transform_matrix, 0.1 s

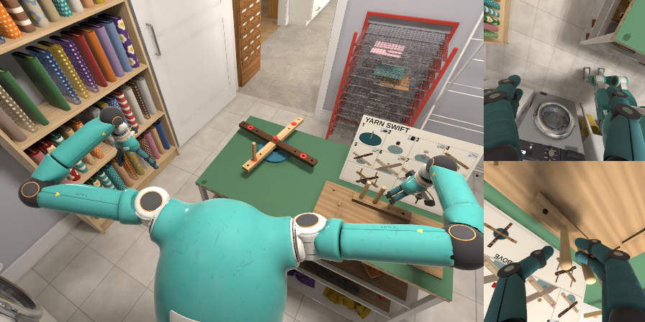R 384 -575 113, 17 12 -98, -50 87 2, 32, tips 0 -25 145, 12 24 146, -12 24 146. L 301 428 210, 0 0 -100, 0 -100 0, 126, tips 0 75 145, 12 -74 147, -12 -74 147. Base. Camera -248 -149 955, 64 17 -75, 21 -98 -5
right matrix: -0.849 -0.498 0.174 0.384 -0.485 0.867 0.117 -0.575 -0.209 0.015 -0.978 0.113; gripper: 0.032; thumb: 0.000 -0.025 0.145; index: 0.012 0.024 0.146; middle: -0.012 0.024 0.146
left matrix: 1.000 0.001 0.000 0.301 0.001 -1.000 -0.001 0.428 0.000 0.001 -1.000 0.210; gripper: 0.126; thumb: 0.000 0.075 0.145; index: 0.012 -0.074 0.147; middle: -0.012 -0.074 0.147
base: 0.000 0.000 0.000

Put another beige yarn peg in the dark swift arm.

right matrix: -0.849 -0.498 0.174 0.384 -0.485 0.867 0.116 -0.576 -0.209 0.014 -0.978 0.112; gripper: 0.031; thumb: 0.000 -0.024 0.145; index: 0.012 0.022 0.146; middle: -0.012 0.022 0.146
